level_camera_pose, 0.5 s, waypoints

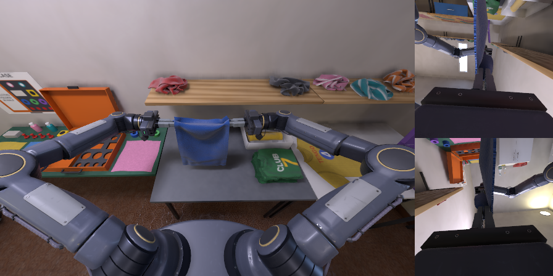R 92 392 438, -100 4 -2, 2 0 -100, 4. L -141 392 436, 100 4 1, -1 0 100, 4. Base. Head 0 48. Camera 774, 0 74 67, 100 0 0
R523598359400504498502500400004 L465598359600504501499500600004 B500500500 E500500

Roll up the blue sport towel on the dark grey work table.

R523598359400504498502500400000 L465598359600504501499500600000 E501500
